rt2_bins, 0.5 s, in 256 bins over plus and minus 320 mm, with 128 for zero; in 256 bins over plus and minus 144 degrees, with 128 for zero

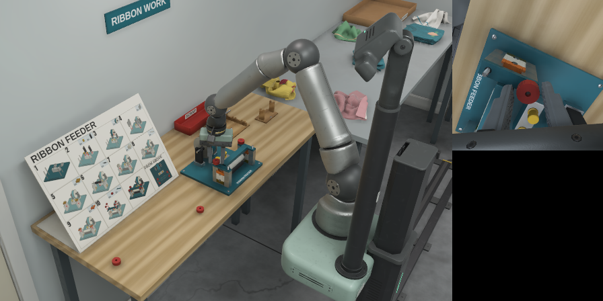R 526 -21 109, 0 0 -100, 86 51 0, 32. Base. Camera -327 1136 1174, 47 -67 -58, -81 -58 1

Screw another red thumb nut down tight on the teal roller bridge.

0 128 128 128 128 128 173 187 128 128 128
